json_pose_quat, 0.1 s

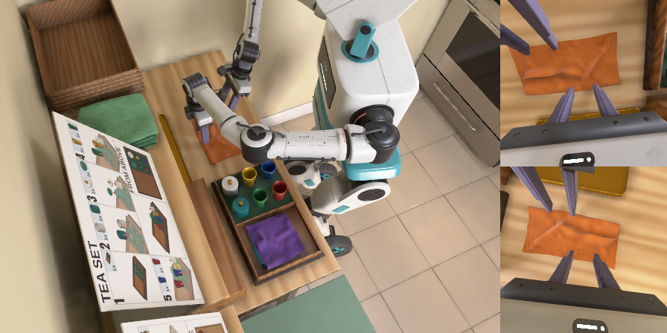R 440 -139 55, 33 13 -93, 36 -93 0, 49. L 521 -30 52, -1 1 -100, -34 94 1, 48. Base. Camera 437 776 1230, -6 -49 -87, -100 7 3
{"right": {"position": [0.440, -0.139, 0.055], "rotation": [0.034, -0.967, -0.180, -0.177], "gripper": 0.049}, "left": {"position": [0.521, -0.030, 0.052], "rotation": [0.005, 0.174, -0.985, -0.004], "gripper": 0.048}, "base": [0.000, 0.000, 0.000]}

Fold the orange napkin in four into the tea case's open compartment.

{"right": {"position": [0.431, -0.118, 0.052], "rotation": [0.033, -0.966, -0.175, -0.185]}, "left": {"position": [0.530, -0.049, 0.050], "rotation": [0.001, 0.174, -0.985, -0.002]}}
